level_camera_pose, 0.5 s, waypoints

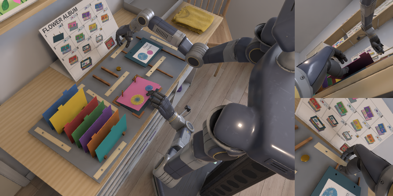R -68 857 925, 1 100 -1, -90 1 44, 18, tips 14 29 124, 23 63 125, 6 62 125, -10 42 57, -22 42 52. L 76 879 606, -83 14 53, 12 99 -8, 17, tips 15 -30 124, 23 -63 126, 6 -62 125, -10 -40 63, -22 -40 57. Base. Camera 941, 6 83 56, 100 -7 0
R483714481501600499410501544018t500500500i500500500m500500500r500500500l500500500 L519720401417514553512599492017t500500500i500500500m500500500r500500500l500500500 B500500500

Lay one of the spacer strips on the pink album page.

R488708454508600495413509548004t500508498i499497499m501496498r500499500l501500500 L526713392419529551524596485017t500499501m500499500r500500503l500500501
